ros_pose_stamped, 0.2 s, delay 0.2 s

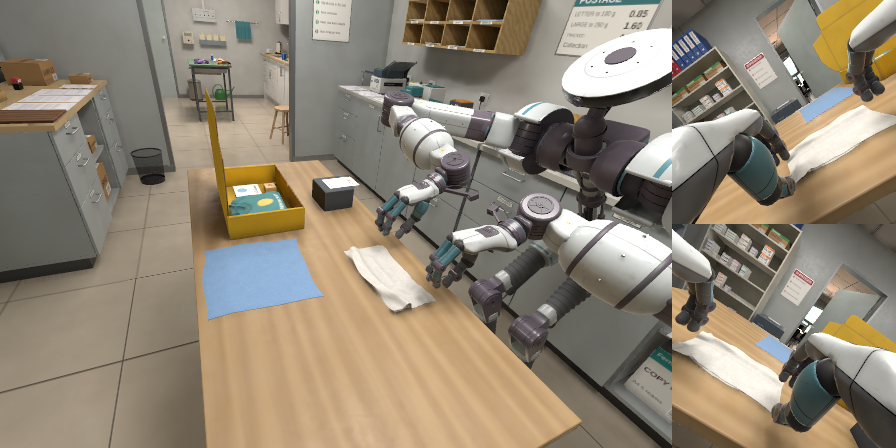R 703 -80 64, 43 2 -90, 90 3 43, 38, tips 21 29 153, 30 87 154, 6 87 154. L 700 128 58, 44 -2 -90, -90 2 -44, 29, tips 21 -33 153, 30 -82 154, 6 -83 154. Base. Camera 1178 534 525, -37 -77 -52, -92 39 7
right_pose: {position: {x: 0.7032, y: -0.0798, z: 0.0640}, orientation: {x: 0.678, y: 0.701, z: 0.160, w: 0.152}}
right_gripper: {position: 0.0377}
right_thumb: {thumb_x: 0.0211, thumb_y: 0.0292, thumb_z: 0.1530}
right_index: {index_x: 0.0301, index_y: 0.0872, index_z: 0.1544}
right_middle: {middle_x: 0.0059, middle_y: 0.0873, middle_z: 0.1545}
left_pose: {position: {x: 0.6999, y: 0.1276, z: 0.0584}, orientation: {x: -0.681, y: 0.698, z: -0.162, w: 0.155}}
left_gripper: {position: 0.0291}
left_thumb: {thumb_x: 0.0211, thumb_y: -0.0331, thumb_z: 0.1531}
left_index: {index_x: 0.0295, index_y: -0.0824, index_z: 0.1544}
left_middle: {middle_x: 0.0057, middle_y: -0.0827, middle_z: 0.1544}
base: {forward: 0.0000, left: 0.0000, turn_left: 0.000}

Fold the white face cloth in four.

right_pose: {position: {x: 0.7053, y: -0.0800, z: 0.0642}, orientation: {x: 0.675, y: 0.705, z: 0.155, w: 0.150}}
right_gripper: {position: 0.0424}
right_thumb: {thumb_x: 0.0211, thumb_y: 0.0261, thumb_z: 0.1530}
right_index: {index_x: 0.0301, index_y: 0.0898, index_z: 0.1544}
right_middle: {middle_x: 0.0059, middle_y: 0.0899, middle_z: 0.1545}
left_pose: {position: {x: 0.7009, y: 0.1288, z: 0.0592}, orientation: {x: -0.681, y: 0.699, z: -0.155, w: 0.151}}
left_gripper: {position: 0.0309}
left_thumb: {thumb_x: 0.0213, thumb_y: -0.0324, thumb_z: 0.1531}
left_index: {index_x: 0.0295, index_y: -0.0829, index_z: 0.1544}
left_middle: {middle_x: 0.0058, middle_y: -0.0832, middle_z: 0.1544}
